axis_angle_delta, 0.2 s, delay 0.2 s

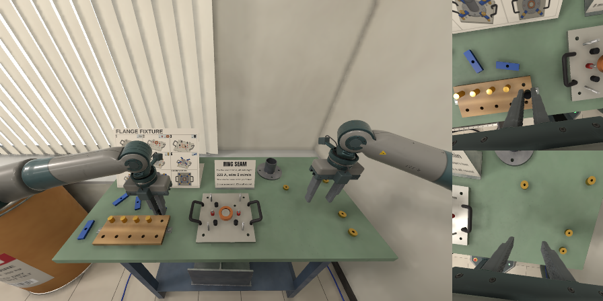R 488 -337 297, 0 0 -100, 0 -100 0, 66. L 471 249 242, 0 1 -100, 1 -100 -1, 16. Base. Head 0 35. Camera 143 0 757, 81 0 -58, 0 -100 0

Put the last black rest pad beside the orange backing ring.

right position: 0.0 0.0 0.0; rotation: 0.95 -0.32 0.01 0.1
left position: 3.0 -11.5 0.0; rotation: -0.85 -0.52 -0.07 0.4; gripper: 0.0
base: 0.0 0.0 0.0
